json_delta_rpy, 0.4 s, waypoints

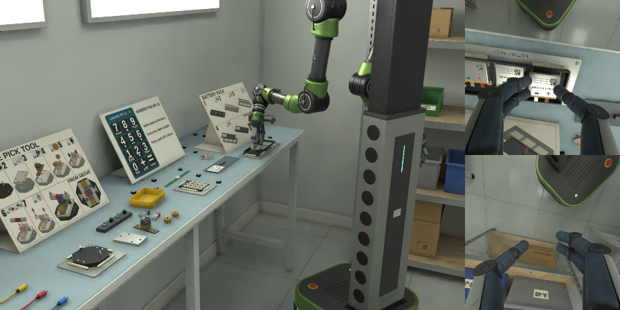R 30 -381 815, 0 0 -100, 67 74 0, 43, tips 0 -30 145, 12 29 147, -12 29 147. L 428 274 934, 0 0 -100, -53 85 0, 34, tips 0 26 145, 12 -25 147, -12 -26 146. Base. Camera -1403 1709 1632, 78 -55 -31, -58 -82 0

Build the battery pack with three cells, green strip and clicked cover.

{"right": {"position": {"x": -0.1, "y": 0.0, "z": 0.0}, "thumb": {"thumb_x": 0.0, "thumb_y": -0.1, "thumb_z": 0.0}, "index": {"index_x": 0.0, "index_y": -0.3, "index_z": -0.5}, "middle": {"middle_x": 0.0, "middle_y": -0.3, "middle_z": -0.5}}, "left": {"position": {"x": -2.7, "y": 2.2, "z": -13.6}, "rotation": {"roll": 3.5, "pitch": -1.7, "yaw": -0.9}, "grip": 0.15, "thumb": {"thumb_x": 0.0, "thumb_y": -10.6, "thumb_z": -3.0}, "index": {"index_x": 0.0, "index_y": 9.0, "index_z": -2.7}, "middle": {"middle_x": 0.0, "middle_y": 6.7, "middle_z": -1.5}}, "base": {"forward": 0.0, "left": 0.1, "turn_left": 0.0}}
